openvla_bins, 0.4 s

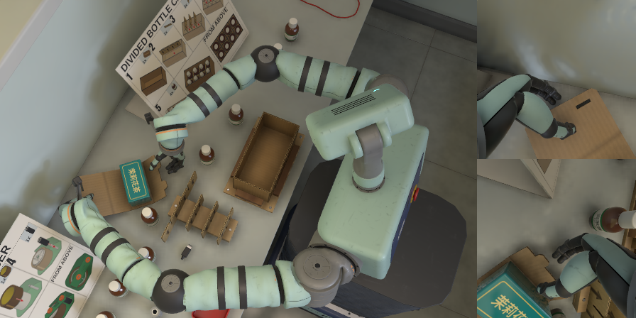R -215 25 1360, -62 60 51, 66 5 75, 47, tips 13 9 104, 18 69 105, 3 70 105. L -425 111 1325, 17 -27 95, 89 -36 -27, 45, tips 13 -11 104, 18 -68 106, 4 -68 105. Base. Camera 1326, 0 -35 -94

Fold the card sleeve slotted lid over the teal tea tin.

110 137 129 128 128 128 151 128 128 128 128 128 128 128 128 128 140 125 131 129 130 129 143 128 128 128 128 128 128 128 128 128 128 128 128
